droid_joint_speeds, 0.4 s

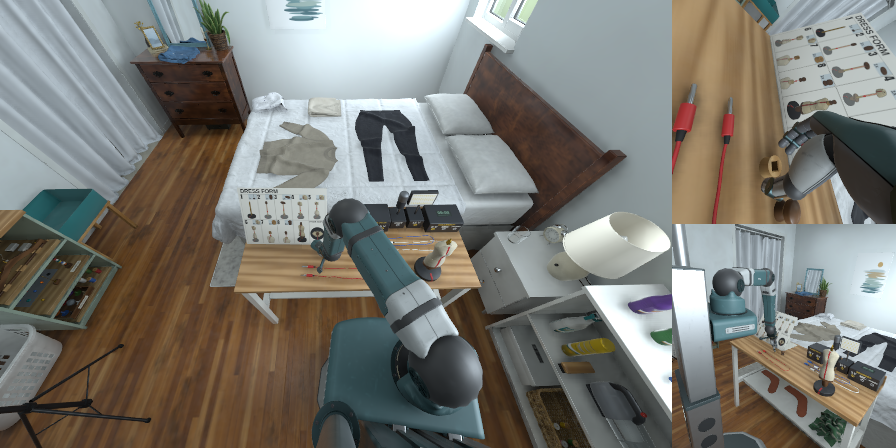R joints -34 80 89 -29 -23, 527 316 35, 20 -15 -97, 61 79 0, 50, tips 15 14 124, 21 81 126, 4 79 126. Torso joints 817. Base. Head 7 55. Camera 12 182 1019, 58 7 -81, 12 -99 0

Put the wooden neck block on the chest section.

[0.02, 0.08, -0.08, 0.00, 0.00, 0.51, 0.002, 0.005, -0.001, 0.000, -0.005, 0.000, 0.000, -0.002, -0.002, 0.000, 0.000, 0.000, 0.000, 0.00, 0.00]
